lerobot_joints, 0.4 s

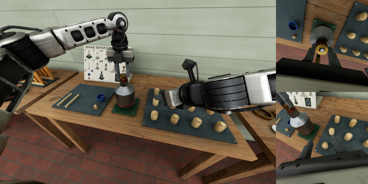R joints 124 33 -121 132 -132 45 88, 430 -18 191, 61 45 -65, 59 -81 0, 57. L joints 103 35 -88 80 -82 101 50, 510 190 219, 0 1 -100, 8 -100 -1, 37. Torso joints 420. Camera 123 20 444, 75 18 -63, 23 -97 0
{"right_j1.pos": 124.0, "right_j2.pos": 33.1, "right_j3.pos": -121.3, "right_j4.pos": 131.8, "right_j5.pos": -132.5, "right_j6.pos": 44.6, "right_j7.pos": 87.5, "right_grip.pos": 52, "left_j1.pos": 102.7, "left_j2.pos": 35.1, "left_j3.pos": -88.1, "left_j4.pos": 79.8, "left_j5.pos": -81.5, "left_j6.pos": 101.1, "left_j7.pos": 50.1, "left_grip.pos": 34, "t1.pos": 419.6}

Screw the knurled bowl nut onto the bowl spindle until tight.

{"right_j1.pos": 124.0, "right_j2.pos": 33.0, "right_j3.pos": -121.3, "right_j4.pos": 131.7, "right_j5.pos": -132.4, "right_j6.pos": 44.5, "right_j7.pos": 87.5, "right_grip.pos": 52, "left_j1.pos": 102.1, "left_j2.pos": 35.2, "left_j3.pos": -87.9, "left_j4.pos": 79.9, "left_j5.pos": -82.1, "left_j6.pos": 100.7, "left_j7.pos": 43.5, "left_grip.pos": 0, "t1.pos": 419.5}
